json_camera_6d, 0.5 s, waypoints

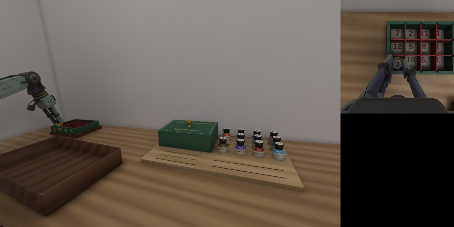R -635 34 937, 20 81 55, 92 4 -39, 22. Base. Camera 293, -6 -97 -23
{"arm": {"position": [-0.635, 0.034, 0.937], "rotation": [0.336, -0.580, 0.742, 0.921, 0.037, -0.388], "gripper": 0.022}, "base": [0.000, 0.000, 0.000]}

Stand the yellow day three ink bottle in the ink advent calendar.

{"arm": {"position": [-0.634, 0.038, 0.938], "rotation": [0.337, -0.580, 0.742, 0.920, 0.037, -0.389], "gripper": 0.034}, "base": [0.000, 0.000, 0.000]}
